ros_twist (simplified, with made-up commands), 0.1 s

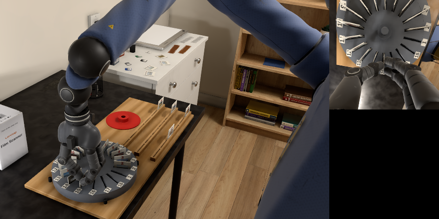R 607 262 72, -2 -1 -100, -95 -32 2, 0, tips 0 -11 176, 15 8 178, -15 9 177. Camera 64 755 700, 45 -74 -50, -83 -55 7

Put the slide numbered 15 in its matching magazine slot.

twist: {linear: {x: 0.000, y: 0.000, z: 0.000}, angular: {x: 0.00, y: 0.00, z: 0.00}}
gripper: {position: 0.000}
thumb: {thumb_x: 0.000, thumb_y: -0.011, thumb_z: 0.000}
index: {index_x: 0.000, index_y: 0.013, index_z: 0.012}
middle: {middle_x: 0.000, middle_y: 0.011, middle_z: 0.000}
